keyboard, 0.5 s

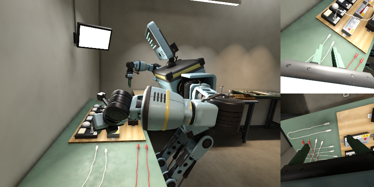R -102 224 1430, 0 100 0, 14 0 -99, 110. L -139 272 521, -40 71 58, 83 1 56, 27. Base. Camera 443, 1 21 98, 100 -5 0

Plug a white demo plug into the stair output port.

L> d3 f85 w45 i4 e16 j2
